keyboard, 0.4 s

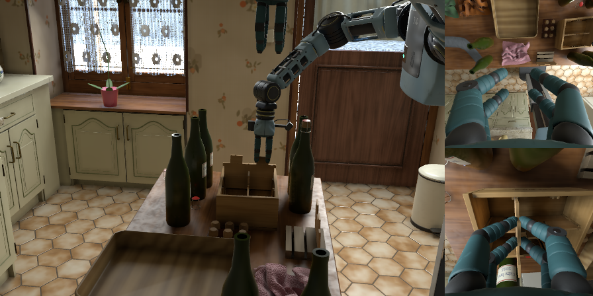R 139 557 1444, -3 100 -7, -7 -8 -99, 0, tips 19 -7 129, 19 6 130, -19 6 130, -19 -7 130. L 100 126 971, 0 100 0, 18 0 98, 33, tips 19 24 131, 19 -24 131, -19 -24 131, -19 24 131. Base. Camera 724, 0 34 94, 100 -1 0

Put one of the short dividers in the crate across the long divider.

R> a4 w1
